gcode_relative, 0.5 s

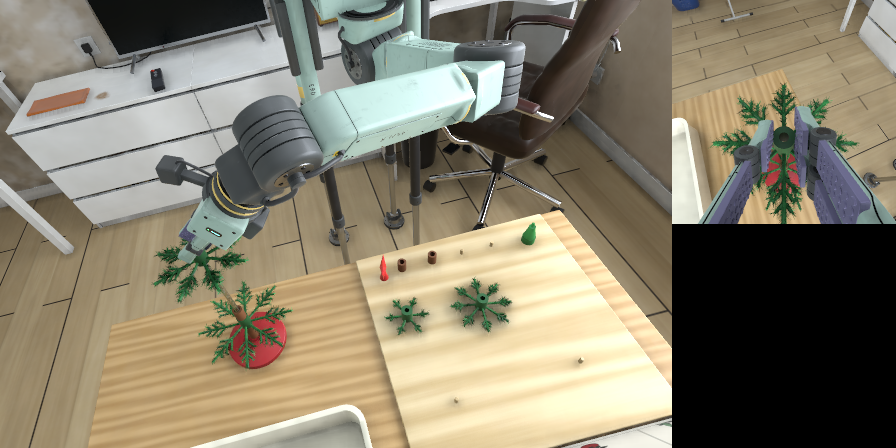R 652 -398 315, -30 -64 -71, -90 43 0, 19. Camera 1044 -230 718, -66 5 -75, 25 96 -15

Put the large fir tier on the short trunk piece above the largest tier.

G91 G1 X0.6 Y0.4 Z-78.6 A0.0 B0.0 C0.0 S0.0
